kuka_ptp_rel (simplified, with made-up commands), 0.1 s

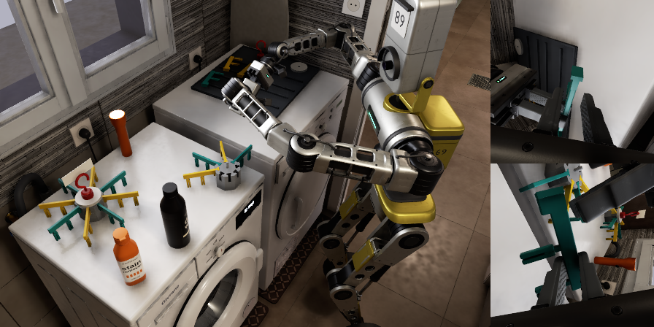R joints 109 85 -106 115 -67 37 -115, 478 -265 1088, 59 59 -54, 38 38 84, 17. L joints 94 -9 -81 47 127 -74 15, 454 -205 1106, -30 -66 -68, 50 50 -71, 24. Torso joints 429. Base. Camera 525 946 1915, -3 -73 -69, -100 4 0

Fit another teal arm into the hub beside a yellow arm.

R: GRIP(0.3)
L: PTP_REL {A1 0.00, A2 -0.08, A3 0.01, A4 -0.06, A5 -0.01, A6 0.02, A7 0.02}
SET_base({forward 0.0, left 0.0, turn_left 0.25})
